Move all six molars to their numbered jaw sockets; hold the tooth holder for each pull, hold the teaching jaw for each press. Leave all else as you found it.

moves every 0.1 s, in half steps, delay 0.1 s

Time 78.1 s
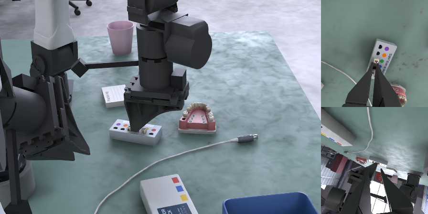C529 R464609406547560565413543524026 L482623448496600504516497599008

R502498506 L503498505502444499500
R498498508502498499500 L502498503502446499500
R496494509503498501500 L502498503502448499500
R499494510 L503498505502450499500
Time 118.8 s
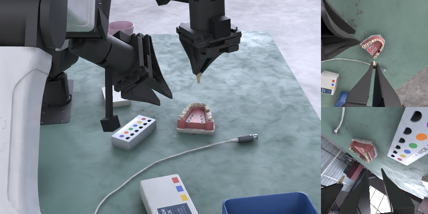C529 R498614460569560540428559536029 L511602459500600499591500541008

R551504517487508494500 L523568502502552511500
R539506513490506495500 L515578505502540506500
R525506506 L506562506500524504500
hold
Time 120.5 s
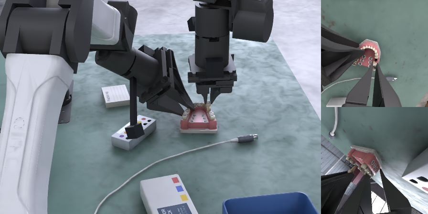C529 R507623463572561533431564534023 L515617460496600501600504507008

hold
R491580456 L501498502
hold
L502498503
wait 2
R493570459479500511500 L503494505500492496500
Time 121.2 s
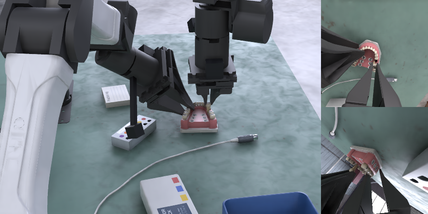C529 R508623463572561533431564535021 L516618460496600501600504507008

R496562460480500510500 L506492506498484494500
R496570455479498511500 L506492506497482492500
R492580450474498514500 L504494507498484494500
R491582449 L503494505
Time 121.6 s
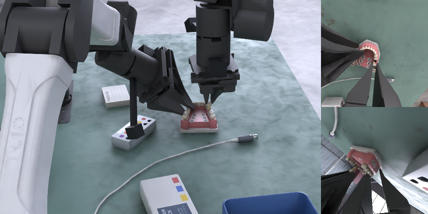C529 R508623463573560533431564535021 L516617461498600500599502515008

hold
hold
R493582448472500515500 L501494502
L500494500
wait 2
L501496502501500497500
L502498499
L500504500
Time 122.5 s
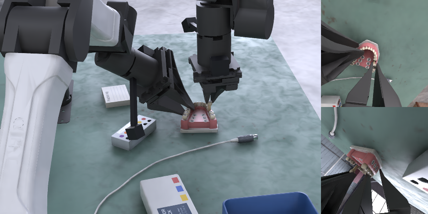C529 R508623463573560534431564535021 L516617461498600500598502518008

L498510501502500499500
L497514502
L498516501
R491582449472500515496
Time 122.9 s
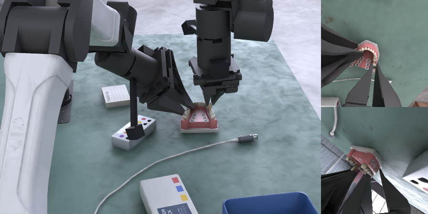C529 R508623463573560534431564535022 L516619461499600500598501518008

R491582449472500515509 L497510502
hold
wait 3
L497510502502498503500
L498514501502498506500
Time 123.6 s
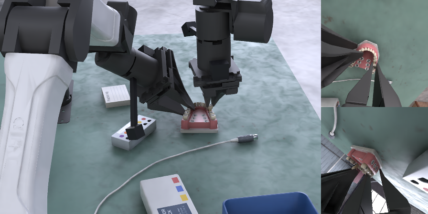C529 R508623463573560534431563535022 L516619461500600500598501518008

L498522497503498508500
L497532495501498509500
L494542494499498510500
L489550490497500514500
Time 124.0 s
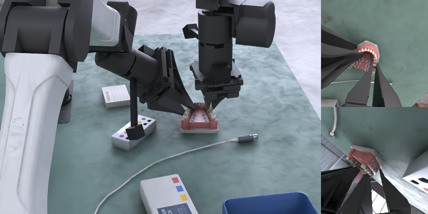C529 R508623463573560534431563535022 L516621461497600501598502519008

L489552493
hold
L491526496497500507500
L494508499499500503500
L496498500500500500500
L498492501500500500500
L498492501499500498500
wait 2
R494556464480500510510 L497496499500500500510
R497532476487500506507 L497498499500500500507
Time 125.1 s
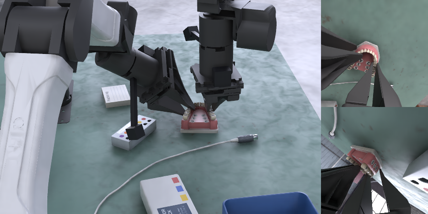C529 R508623463573560534431563535022 L516622461497600501598503519008

R497514488493498504500 L498492501
R496488498498498504500 L499484503499500498500
R493454504501500502500 L500472500
R491420508506500501500 L502464499498498497500
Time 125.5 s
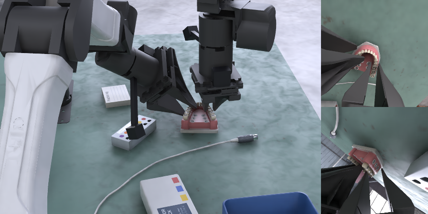C529 R508622463573559533432564535029 L516621461496600501598503519015

R490418499 L502464499499484498500
R481438481 L499472498502468499500
R472460456 L497478499502450499500
R465472437 L496486500502436499500
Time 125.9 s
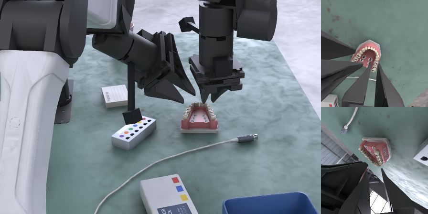C529 R506613461573560533432564536029 L515616461496600502596503528015

R462476417 L491492501503422501500
R462476410500500500516 L490498499504416502540
R462476401 L488498500503412501540
R462476401499500498500 L487496501502412499540
